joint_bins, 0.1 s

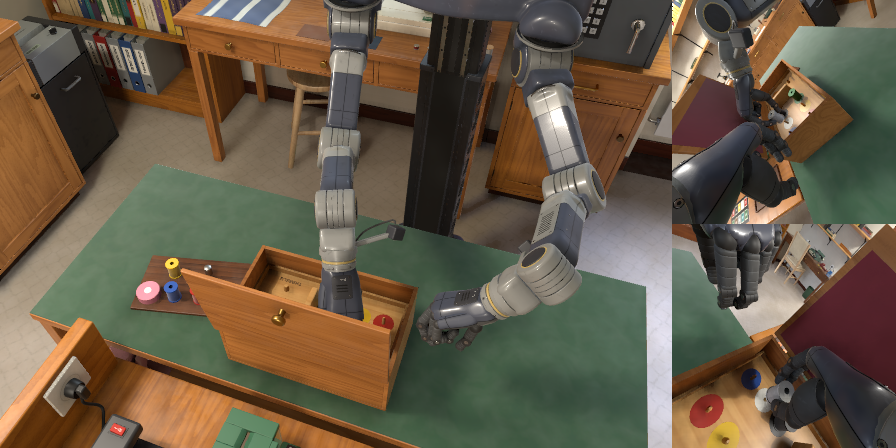R joints -17 62 -7 46 10 -71 -6, 682 35 145, 0 0 -100, 88 47 0, 21, tips 15 28 124, 24 62 125, 6 65 125, -10 43 56, -22 41 51. L joints 24 74 -41 41 76 -90 -85, 656 206 187, 20 1 -98, -5 100 0, 30, tips 15 -24 124, 24 -70 126, 6 -69 125, -10 -40 66, -22 -39 60. Torso joints 582. Base. Camera 1179 239 1040, -61 -28 -75, -40 92 -2

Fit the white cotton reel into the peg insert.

128 128 128 127 128 128 128 16 128 126 128 128 128 128 128 129 129 128 128 128 128 128 128 128 128 128 128 128 128 128 80 128 128 128 128 128 128 128 128 128 128 128 128 128 128 128 128 128 128 128
